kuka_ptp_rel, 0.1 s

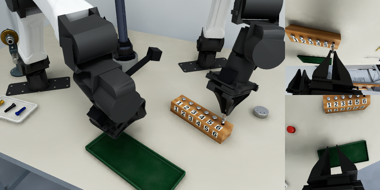R joints 26 31 76 74 67 80, 370 -31 100, -19 35 -92, 82 57 4, 24. L joints 17 13 98 55 76 -43, 399 183 83, 15 -30 -94, 89 46 -1, 11. Camera 787 -128 477, -77 19 -61, 24 97 1

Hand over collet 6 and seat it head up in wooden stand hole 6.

R: GRIP(23.1)
L: PTP_REL {A1 -0.04, A2 0.00, A3 0.27, A4 -0.25, A5 0.00, A6 -0.05}
L: GRIP(0.6)
